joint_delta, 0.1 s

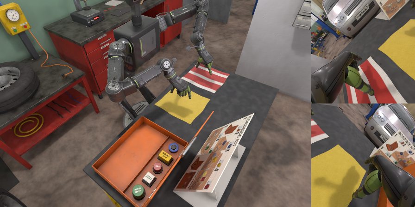R joints 78 51 -76 125 -126 82 -116, 456 -152 136, -1 0 -100, 99 16 -1, 71, tips 15 -12 123, 15 105 123, 6 44 74, -10 40 66, -22 39 59. L joints 116 47 -122 125 60 -57 79, 456 150 129, -1 0 -100, -98 18 1, 72, tips 15 12 123, 15 -106 124, 6 -44 75, -10 -40 66, -22 -39 59. Torso joints 393. Base. Camera 855 -867 932, -44 52 -73, 80 60 -5

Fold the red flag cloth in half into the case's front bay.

R500501500500500500500501t500500500i500500500m500500500l500500499 L500499500500500500500499t500500500i499500501m501500500r500500499l500500500 B495554500
